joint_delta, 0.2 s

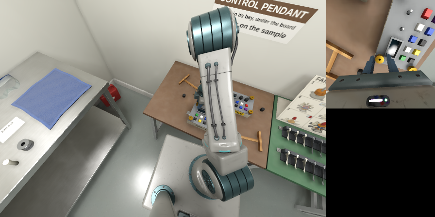R joints -39 44 -29 124 51 25 42, 456 100 65, 0 -1 -100, -96 -28 0, 33. Torso joints 573. Base. Camera -16 172 785, 45 16 -88, 33 -94 0

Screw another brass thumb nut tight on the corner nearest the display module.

R558481569502412465288500 B500500500
